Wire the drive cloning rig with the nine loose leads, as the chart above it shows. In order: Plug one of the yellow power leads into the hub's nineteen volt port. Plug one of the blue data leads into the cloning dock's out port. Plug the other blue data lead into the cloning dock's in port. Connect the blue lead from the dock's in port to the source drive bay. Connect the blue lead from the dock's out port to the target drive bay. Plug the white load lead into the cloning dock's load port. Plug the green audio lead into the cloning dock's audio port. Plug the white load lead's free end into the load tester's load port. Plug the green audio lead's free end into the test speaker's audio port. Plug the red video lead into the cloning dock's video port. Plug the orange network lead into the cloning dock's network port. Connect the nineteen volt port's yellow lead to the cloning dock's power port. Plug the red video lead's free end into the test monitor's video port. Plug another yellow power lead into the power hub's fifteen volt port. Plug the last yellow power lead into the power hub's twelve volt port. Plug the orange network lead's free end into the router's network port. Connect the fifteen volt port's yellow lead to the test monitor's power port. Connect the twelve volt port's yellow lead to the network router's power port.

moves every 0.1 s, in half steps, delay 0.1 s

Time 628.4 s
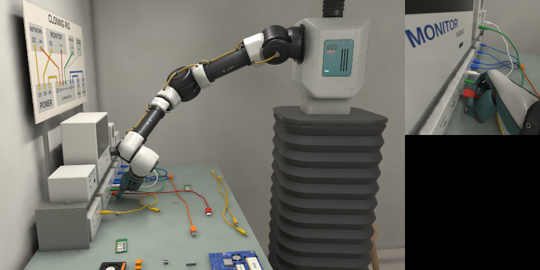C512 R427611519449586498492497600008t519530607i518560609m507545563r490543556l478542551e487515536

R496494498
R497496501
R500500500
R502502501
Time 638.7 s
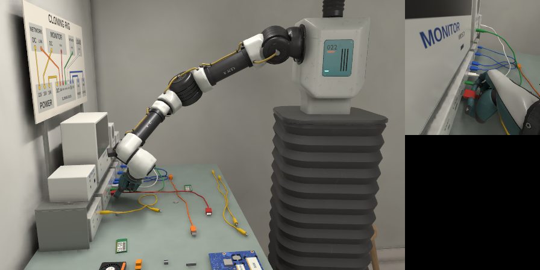C512 R426611519447584505498493600007t518531608i519560609m507545563r490543556l478542551e488518534

R502500501
R500498500
R501494498
R499492497t501510495i502488494
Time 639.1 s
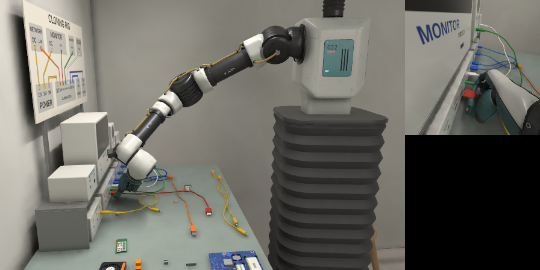C512 R425612519446584505498493600007t518531607i519560609m507545563r490543556l478542551e489519534

R496494498t500509495i501489494
R494494498t500508496i501490495
Rt501510495i501488494
Rt502511494i503486492
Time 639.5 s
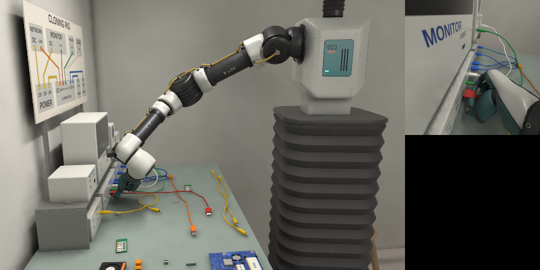C512 R425611519447584505498493600007t517531607i518561609m507545563r490543556l478542551e489519534

Rt502513493i503485491
Rt502514492i503483490
Rt503519490i504480487
R499494497501504503500t504525484i505474481
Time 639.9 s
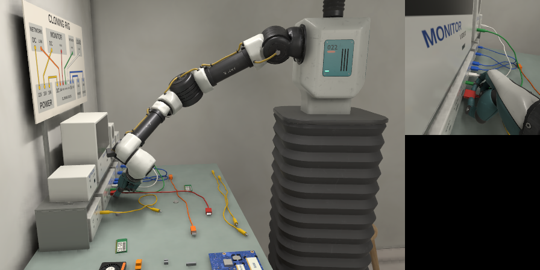C512 R425611519447584505498493600007t517531607i520560609m507545563r490543556l478542551e489519534

R497494497500506504500t504526484i504474480
R497494497499508506500t504526483
R494494498499506506500
R493494497500504504500
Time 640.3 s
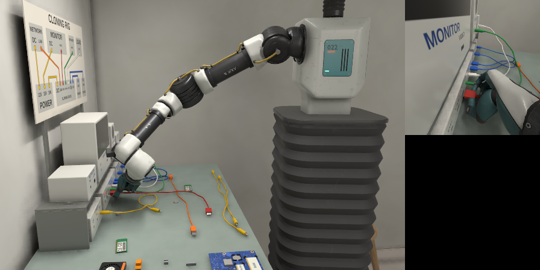C512 R425611519445583507502493600007t516531607i518561610m507545563r490543556l478542551e489520533

R490494498
R488494497
R486494496
R485494496
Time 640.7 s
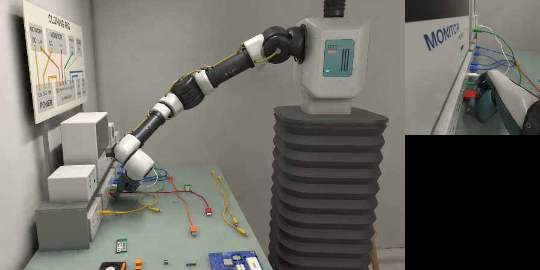C512 R424611519444582508504493600007t515532607i518562610m507545563r490543556l478542551e490521532

R484494497
R484494497502500501500
R482492497
R480492496504498502500
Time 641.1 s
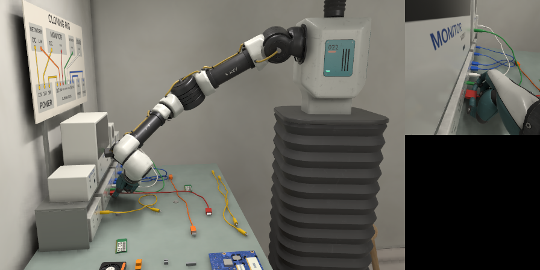C512 R424611519444583509504493600006t514532606i518562610m507545563r490543556l478542551e490522531

R480492496
hold
hold
hold
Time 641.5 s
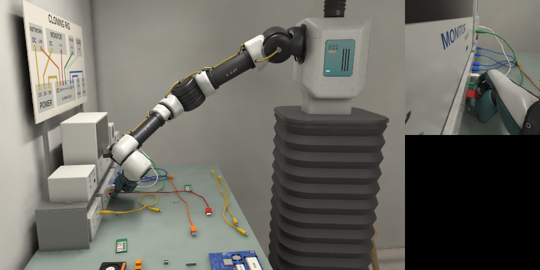C512 R422611518444582509504491600006t514533606i517563610m507545563r490543556l478542551e490523530

hold
hold
hold
R490492498508498501500
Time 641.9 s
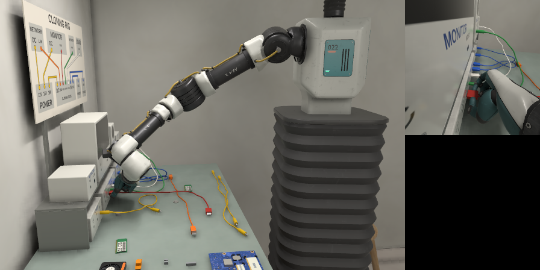C512 R422611518444582509504492600006t514533606i517562610m507545563r490543556l478542551e490523530

R492492499514500502500
R492492499514500502500
R490492498511500500500
R487490499
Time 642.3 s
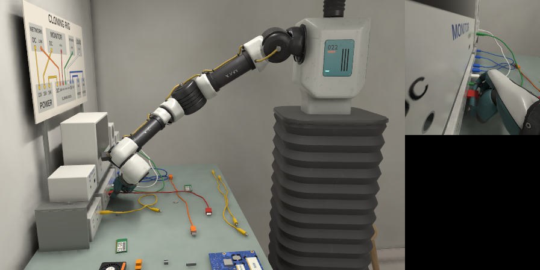C512 R422611518444582515504485599006t514533605i517563610m507545563r490543556l478542551e491525528

R487490499502498501500
R487490499495498502500
R491490501490498502500
R491490501486498503500
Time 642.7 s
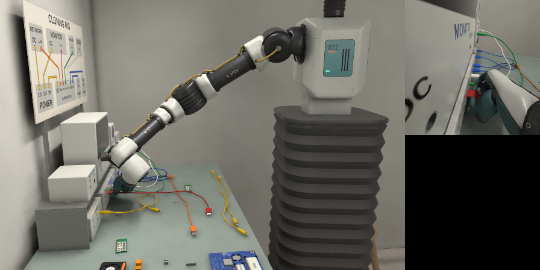C512 R422611518444582513504487599005t514533605i517563610m507545563r490543556l478542551e491526528

R491490501484500502500
R490492498487500501500
R490492498
R488494497
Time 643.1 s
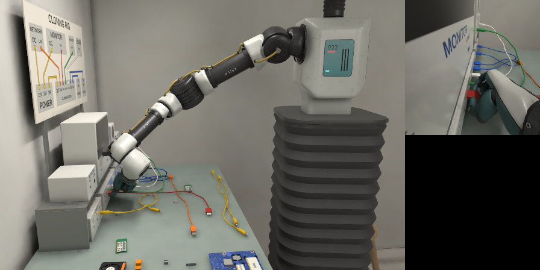C512 R421611518444583506504496600006t514533606i518562610m507545563r490543556l478542551e489521531

R488494497501498503500
hold
hold
R487494499500500500500
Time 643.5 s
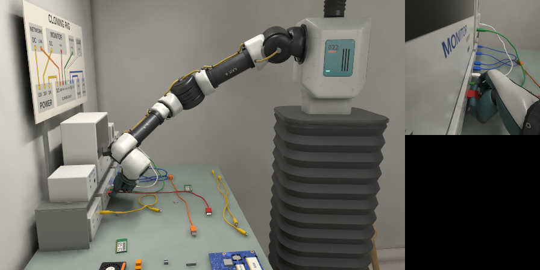C512 R421611518444582506504495600006t514533606i517562610m507545563r490543556l478542551e489521531

hold
hold
R488494497
R492492499
R498492499
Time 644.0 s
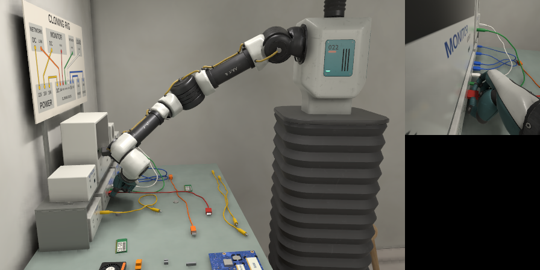C512 R421611518444583506504495600006t514533606i517563610m507545563r490543556l478542551e489522531

R500492500t506521487i506474481m500499501r500500501
Rt505512495i503485490m500499505r500499504l501499503
Rt503499499i500500496m500499506r500498508l501498507
R501492498t504493501i500505497m500499508r500499506l500498505
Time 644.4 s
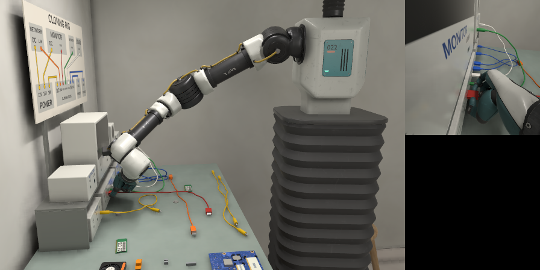C512 R421611518444583506504495600006t514533606i517562610m507544566r490542558l479541553e489521532

Rt504492501i500506498m500499507
Rt502493501i499506500r500500502l500500502
Rt500498499i499502500r500500502
Rt500501499
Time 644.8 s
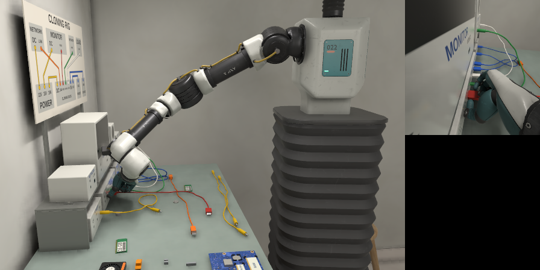C512 R421610518444582506504495600017t518524607i517569607m507543574r490541564l478540558e489520532

Ri500499500r500499501l500500501
Rt500501500r500499501
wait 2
R511486500
R521476502
R532470503
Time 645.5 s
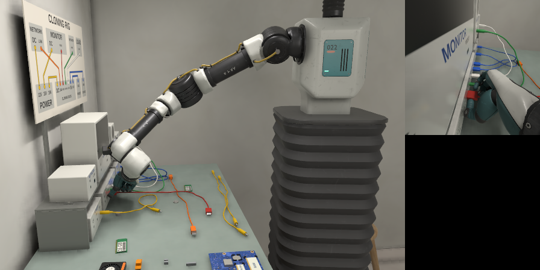C512 R422609518444582506504495600015t518526606i517568607m507543574r490540566l478540559e489520532

R540472502499500497500
R551472502499500493500
R560470506499502491500
R557474505499502493500
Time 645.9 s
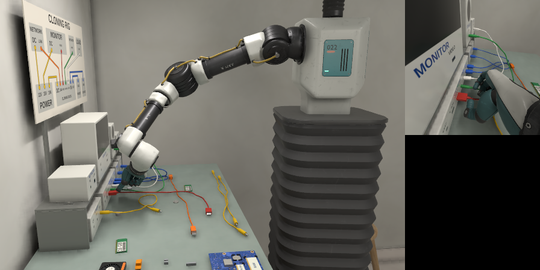C512 R430604519446584505503496600015t518526606i517568607m507543574r490540566l478540559e485510535

R542480503498502495500
R524486499
R511492500501500498500
hold
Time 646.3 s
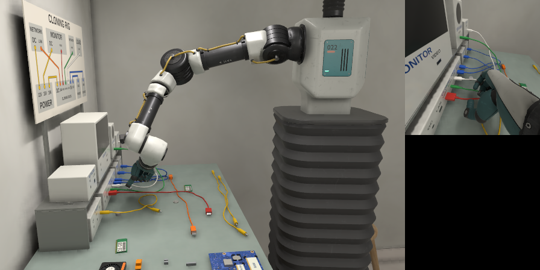C512 R438602520448585505504497600015t518526606i517568607m507543574r490540566l478540559e482500533

hold
hold
R514496452481502498500
R528498403464506498500
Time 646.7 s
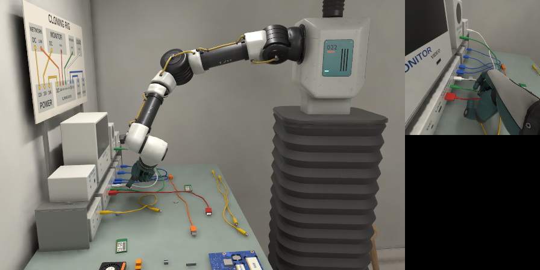C512 R438602520448585505504497600015t518526606i517568607m507543574r490540566l478540559e482500533

R539496373452508495500
R545496376451510492500
R548490379451512492500
R554488379449516491500
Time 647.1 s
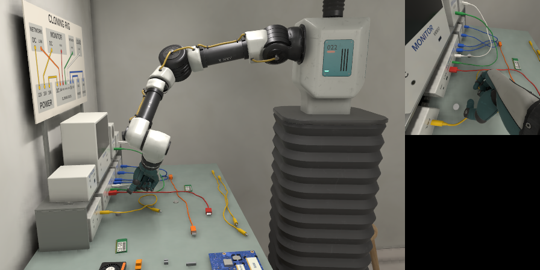C512 R445602496451585481511527596015t518526606i517568607m507543574r490540566l478540559e481497528

R558484381446522488500
R561482383444528483500
R565482384442536477500
R564482391441542475500
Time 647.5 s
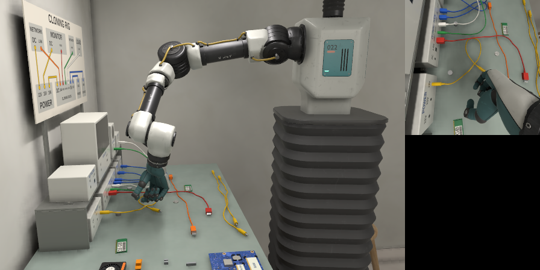C512 R456599472453579460529556578015t518526606i517568607m507543574r490540566l478540559e480494525

R543488429460530483500
R520492469482514492500
R507498494
hold
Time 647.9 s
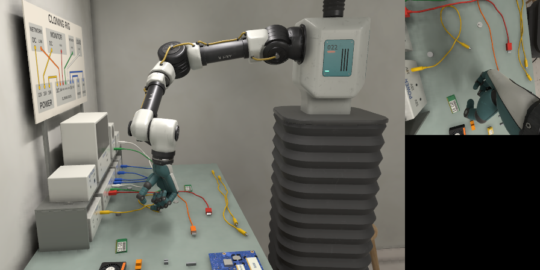C512 R463597460453573451547568557015t518526606i517568607m507543574r490540566l478540559e480494525

hold
R504498500498500499500
R514500497495504496500
R531506494490514489500
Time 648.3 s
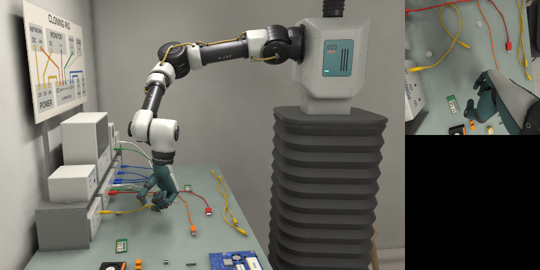C512 R464598460454573450547568556015t518526606i517568607m507543574r490540566l478540559e480494525

R550512489484526482500
R570516484477538473500
R586516478470548463500
R599514473465562455500
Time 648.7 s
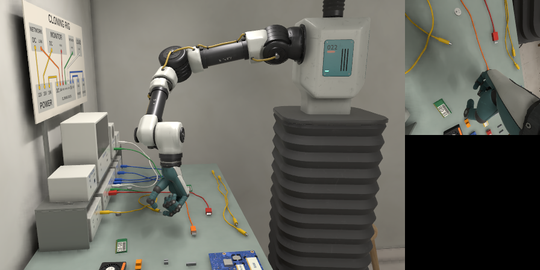C512 R474600458454574450566566537015t518526606i517568607m507543574r490540566l478540559e481498528

R604508471465574446500
R607498468463586439500
R597488467466594433500
R585480469470602428500
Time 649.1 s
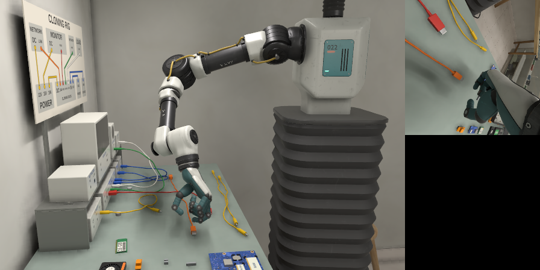C512 R493602452458579455591538482015t518526606i517568607m507543574r490540566l478540559e483504535

R569476471475608422500
R551474476477612421500
R532476486482612420500
R517482496486610422500
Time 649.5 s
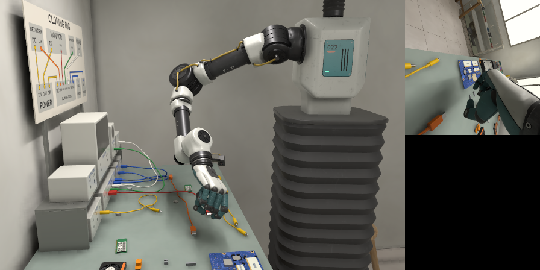C512 R506598448474591467560488421015t518526606i517568607m507543574r490540566l478540559e488512544

R506488507490606426500
R497496516493598434500
R492500523495590441500
R491506527496580448500
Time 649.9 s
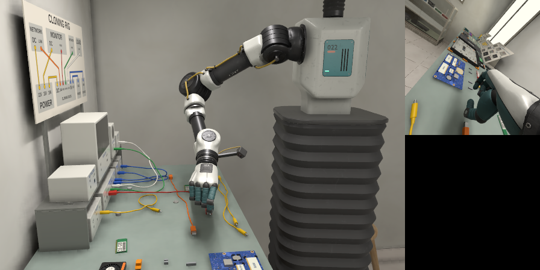C512 R507596450500596471485471405015t518526606i517568607m507543574r490540566l478540559e496520555

R491508527498566458500
R494508524501550468500
R497506518501536477500
R500504511501522487500
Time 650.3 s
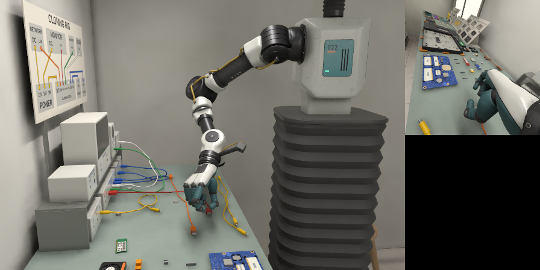C512 R506598456513594467441481421015t518526606i517568607m507543574r490540566l478540559e502523561

hold
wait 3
R502498496500500500500
R502498494
R504500495
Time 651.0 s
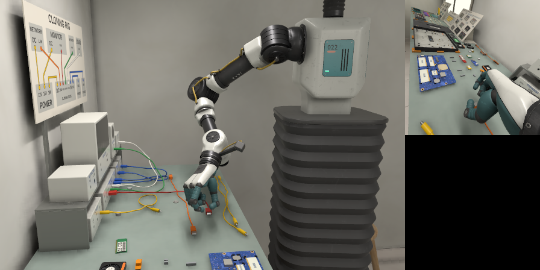C512 R505599457514593467436483425015t518526606i517568607m507543574r490540566l478540559e503524562

hold
hold
hold
R508502501497520486500
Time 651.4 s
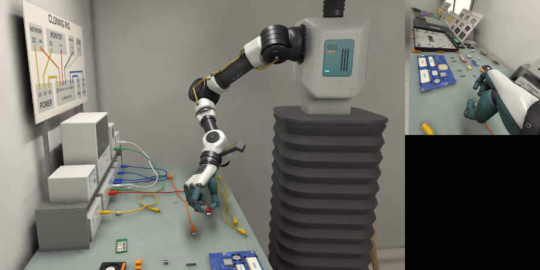C512 R506599457515593467436483425015t518526606i517568607m507543574r490540566l478540559e504525563

R515504504493538471500
R523506508492550462500
R523506508492548464500
R517504505495532476500
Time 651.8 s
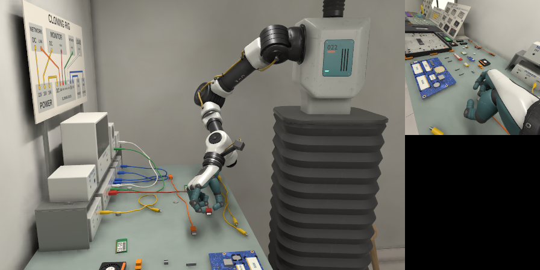C512 R508600457521589460420492440015t518526606i517568607m507543574r490540566l478540559e511530566

hold
hold
hold
hold
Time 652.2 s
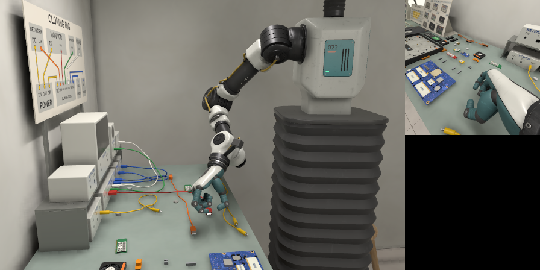C512 R510600458525586454412500453015t518526606i517568607m507543574r490540566l478540559e517534568

hold
B504502493
B512505480
B521509465
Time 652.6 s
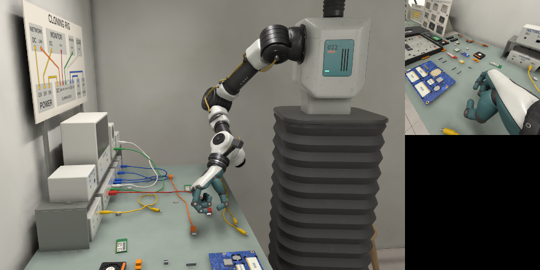C512 R510600459524586454412500453015t518526606i517568607m507543574r490540566l478540559e517534568

B529512452
B536514441
B541516433
B544517427
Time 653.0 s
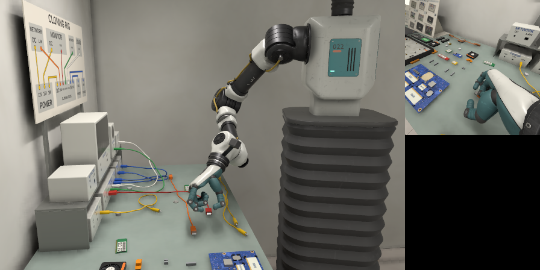C512 R506600460518586452406500465015t518526606i517568607m507543574r490540566l478540559e528535567

B545517424
B546517423
B544516427
B539515434
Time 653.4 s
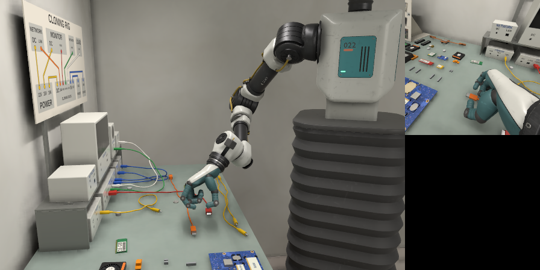C512 R501600464507586449401500486015t518526606i517568607m507543574r490540566l478540559e545534564

B534513443
B527511455
B519508469
B509504484
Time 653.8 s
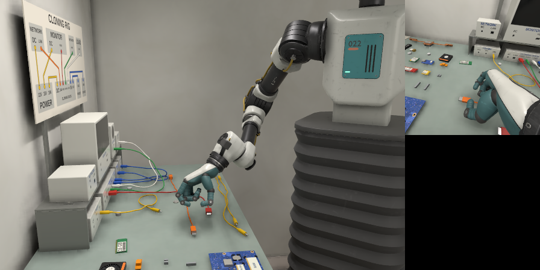C512 R497600467499586449400500503015t518526606i517568607m507543574r490540566l478540559e557533559

hold
hold
hold
hold
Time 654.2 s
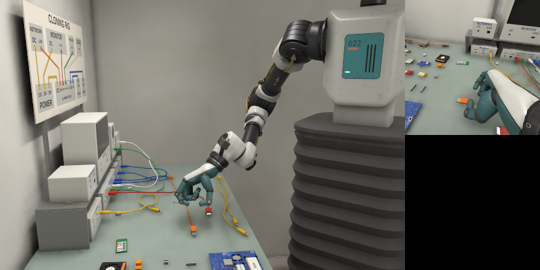C512 R496600469497586448400500505015t518526606i517568607m507543574r490540566l478540559e559533558

hold
hold
hold
hold
